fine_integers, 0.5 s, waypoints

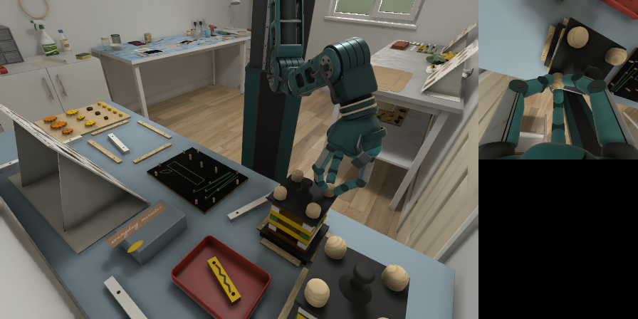R 468 187 160, 3 -11 -99, -55 -83 8, 17, tips 0 -17 153, 14 8 153, -15 9 153. Base. Camera 900 75 501, -80 -16 -58, -23 97 3
46759,18703,15994,29130,-8718,963,1716,0,-1687,15333,1442,832,15264,-1483,856,15320,0,0,0

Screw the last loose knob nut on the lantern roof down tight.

46757,18756,16530,29506,-7183,966,1586,0,-1692,15051,1451,780,15250,-1468,832,15071,20,-5,2
